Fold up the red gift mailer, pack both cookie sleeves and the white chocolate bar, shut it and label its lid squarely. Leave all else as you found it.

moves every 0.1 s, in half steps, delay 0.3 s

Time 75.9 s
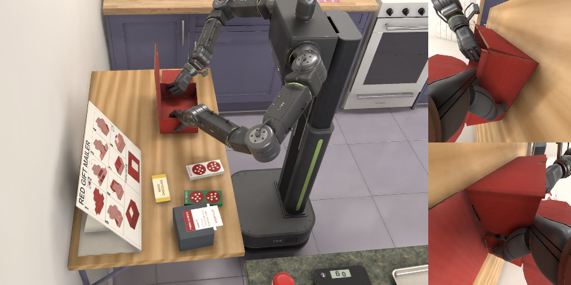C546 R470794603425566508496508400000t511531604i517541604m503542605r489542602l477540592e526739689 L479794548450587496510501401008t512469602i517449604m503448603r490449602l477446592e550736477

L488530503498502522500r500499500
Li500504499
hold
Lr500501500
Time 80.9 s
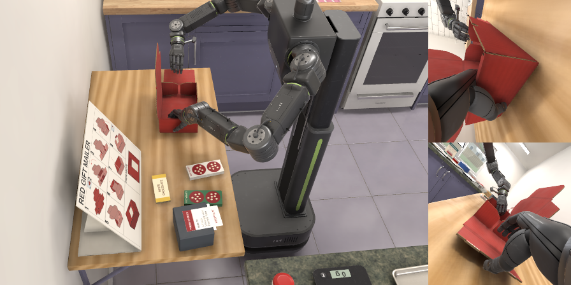C546 R478790636502587450503450413057t512504604i518574605m503574605r489575602l477575592e538735701 L478795549450586488514495401004t511467602i518451603m504449603r489449602l477448592e550738478

R506504448
R504516460
R503522472 Lt507480491m500505498
R502524480
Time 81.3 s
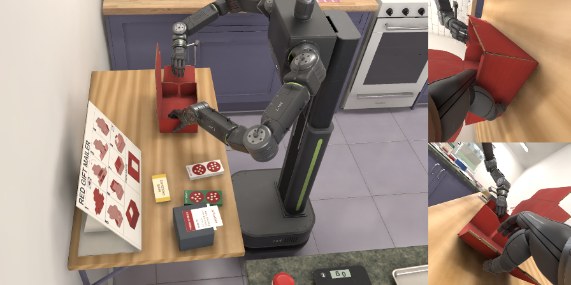C546 R480788626501587450501450413058t512504604i518574605m503574605r489575602l477575592e538736701 L478795549450586488514495401004t511467602i518451603m504449603r489449602l477448592e550738478

R504510484t501502501
R503496486t501504501
R503478486t501505501
R502466484t501507501
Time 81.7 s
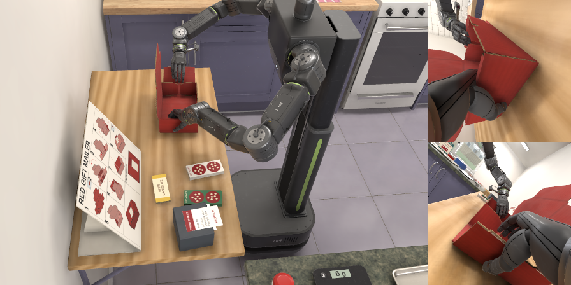C546 R480790622501587450501450413060t512502604i518574605m503574605r489575602l477575592e537738698 L478795549450586488514495401005t511467602i518451603m504449603r489449602l477448592e550738478

R502456480t501508501
R503452474t501510500
R504448466t501512500e490480503
R504448460t501513500e486478500
